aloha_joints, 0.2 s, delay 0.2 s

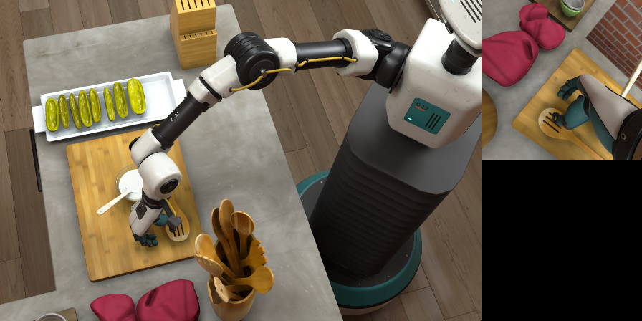R joints -56 142 58 -16 42 -166, 591 -426 972, -20 34 -92, 76 -54 -37, 37, tips 15 21 124, 23 73 126, 6 72 126, -10 41 63, -22 40 56. Torso joints 321. Camera 992 -88 2364, -43 -17 -89, -49 87 6
[-0.983, 2.481, 1.011, -0.278, 0.730, -2.900, 0.38, 0.015, 0.021, 0.124, 0.023, 0.073, 0.126, 0.006, 0.072, 0.126, -0.010, 0.041, 0.063, -0.022, 0.040, 0.056, 0.321]

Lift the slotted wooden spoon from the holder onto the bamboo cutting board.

[-1.004, 2.496, 0.915, -0.235, 0.804, -2.931, 0.44, 0.015, 0.017, 0.124, 0.023, 0.077, 0.126, 0.006, 0.077, 0.126, -0.010, 0.041, 0.065, -0.021, 0.040, 0.059, 0.321]
